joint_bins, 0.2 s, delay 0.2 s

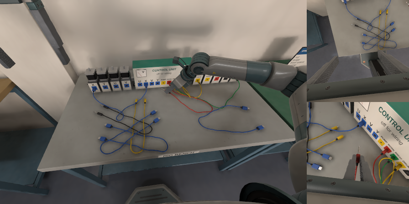R joints 80 48 -87 113 -109 60 23, 642 -157 93, 35 36 -87, 71 -71 0, 12. L joints 141 48 -107 113 128 -98 62, 455 257 423, 0 0 -100, 0 -100 0, 128. Torso joints 729. Base. Camera 133 -9 591, 65 -8 -75, -12 -99 0

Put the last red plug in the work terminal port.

126 144 132 126 125 131 138 0 128 128 128 128 128 128 128 255 128 128 128 128
